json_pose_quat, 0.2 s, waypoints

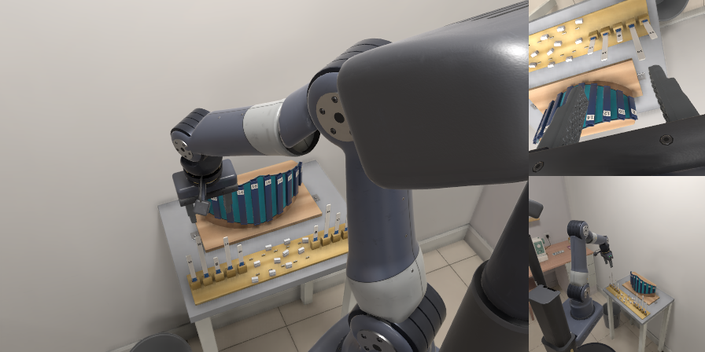R 471 23 298, 14 -8 -99, 44 90 -1, 61. Base. Camera -66 370 976, 53 -50 -68, -71 -70 -4
{"arm": {"position": [0.471, 0.023, 0.298], "rotation": [0.079, 0.223, 0.971, -0.022], "gripper": 0.061}, "base": [0.000, 0.000, 0.000]}

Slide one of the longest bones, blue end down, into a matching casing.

{"arm": {"position": [0.508, 0.028, 0.267], "rotation": [0.083, 0.219, 0.972, -0.020], "gripper": 0.026}}
